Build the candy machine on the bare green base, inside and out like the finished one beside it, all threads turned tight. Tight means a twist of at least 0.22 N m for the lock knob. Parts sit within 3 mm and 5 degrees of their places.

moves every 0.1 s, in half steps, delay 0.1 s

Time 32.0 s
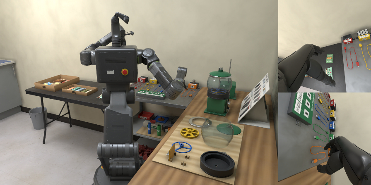C520 R592652699551583524456501590036t515511624i515582625m506544574r490540566l479539560e553623596 L468585778500600500494500400096t515512623i521394624m504394625r487393622l472396602e399575740

B481499433
B480499429
B478500425
B477500421
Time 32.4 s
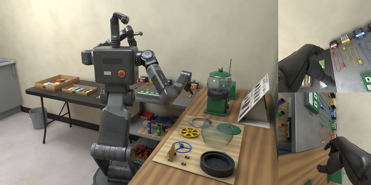C520 R598652664554583514474500597036t515511624i515582625m506544574r490540566l479539560e539623571 L492585765500600500475500403096t515512623i521394624m504394625r487393622l472396602e417575742

B477499419
B477499418
B476499417
B475499415
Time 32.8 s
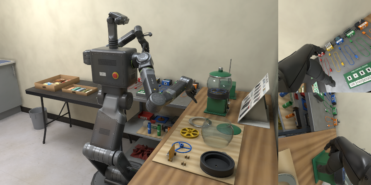C520 R596652620556583501498500600036t515511624i515582625m506544574r490540566l479539560e517623544 L517585744500600500452500412096t515512623i521394624m504394625r487393622l472396602e439575740

B475499415
B476500416
B476500416
B476499416
